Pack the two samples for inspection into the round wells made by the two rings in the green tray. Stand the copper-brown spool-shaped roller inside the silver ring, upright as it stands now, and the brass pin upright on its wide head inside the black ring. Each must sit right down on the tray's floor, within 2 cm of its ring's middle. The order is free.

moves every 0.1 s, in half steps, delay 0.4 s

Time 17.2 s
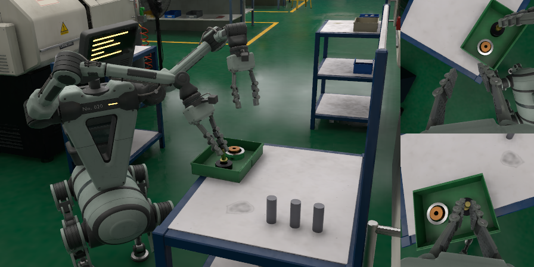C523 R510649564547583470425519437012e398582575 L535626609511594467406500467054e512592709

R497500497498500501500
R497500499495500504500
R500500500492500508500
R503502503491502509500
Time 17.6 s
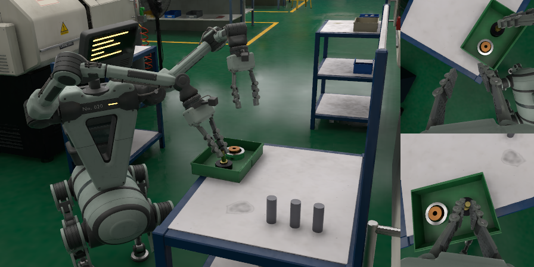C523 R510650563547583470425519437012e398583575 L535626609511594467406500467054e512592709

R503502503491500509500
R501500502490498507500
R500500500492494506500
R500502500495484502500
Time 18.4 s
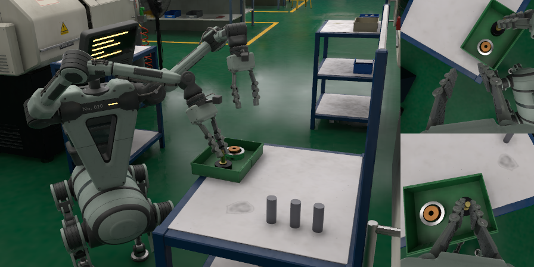C523 R510650564542583463428506431012e401582579 L535626609511594467406500467054e512592709

R501502502499518503500
R501502502497528503500e529490542
R501500502497526503500
R501502502497510503500
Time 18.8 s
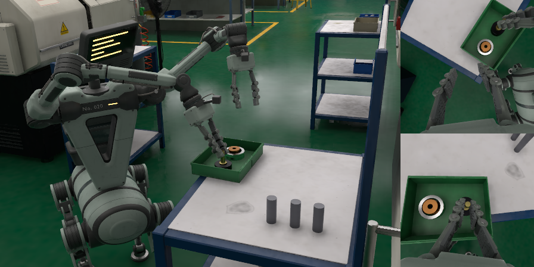C523 R510650564547583469440504420012e398583575 L535626609511594467406500467054e512592709

R503504501497492503500
R503502501498488501500
hold
hold
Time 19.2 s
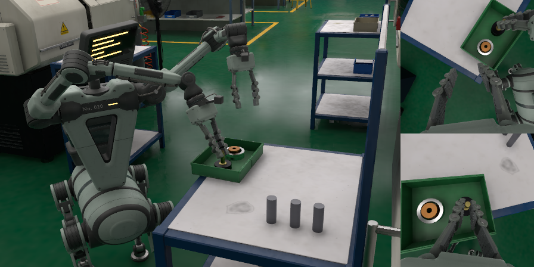C523 R510651564538583460427500431012e403583582 L535626609511594467406500467054e512592709

R500506500
R500512500
R500514500
R500510500
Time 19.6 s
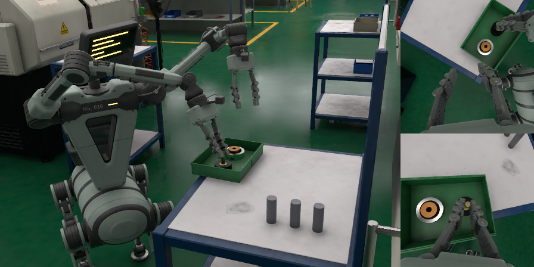C523 R510651564540583461431499428012e403583581 L535626609511594467406500467054e512592709

R500508500
hold
R498502501
hold
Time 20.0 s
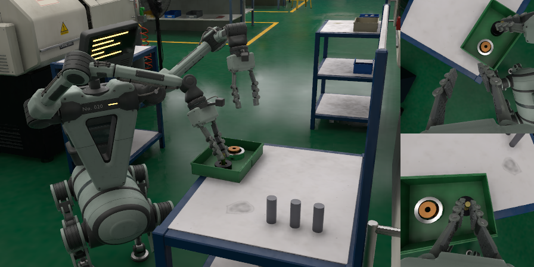C523 R510653564540583461431499428012e403584580 L535626609511594467406500467054e512592709

hold
R500502500501500502522
hold
hold
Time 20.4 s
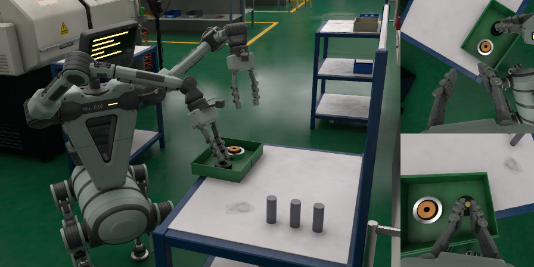C523 R510654564540583461431500428012e403584580 L535626609511594467406500467054e512592709

hold
hold
hold
R500498500
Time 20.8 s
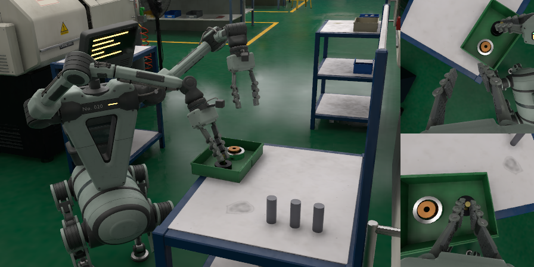C523 R510654564540583462431499428017e403584580 L535626609511594467406500467054e512592709

R496488502
R494472505
R488450512
R479432516
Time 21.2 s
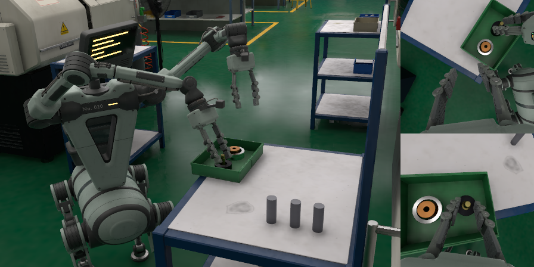C523 R510654564539583462431499428035e403584580 L535626609511594467406500467054e512592709

R465424520e462456513
R455428522
R453440521
R457454517
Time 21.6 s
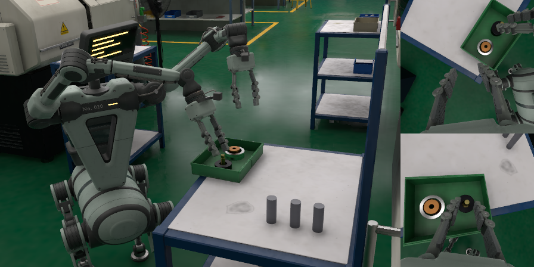C523 R507644567540583462431499428035e399579581 L535626609511594467406500467054e512592709

R472472510
R485488507
hold
hold
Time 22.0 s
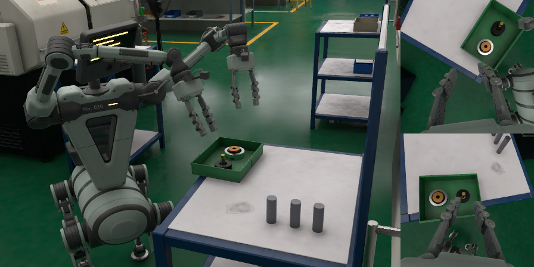C523 R497630571540583461431499428035e389570582 L535626609511594467406500467054e512592709

R499500498
hold
R500500500
hold
hold
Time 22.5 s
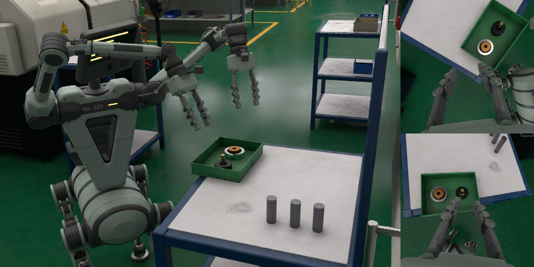C523 R495629572540583462431499428035e387569582 L535626609511594467406500467054e512592709

hold
hold
hold
hold
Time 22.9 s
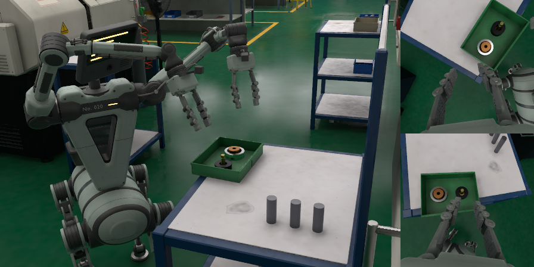C523 R495629572540583462431499428035e387569582 L535626609511594467406500467054e512592709

hold
hold
hold
hold
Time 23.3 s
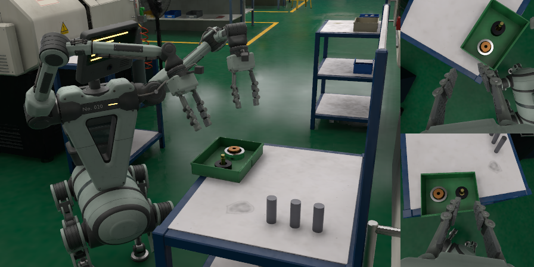C523 R495629572540583462431499428035e387569582 L535626609511594467406500467054e512592709

done
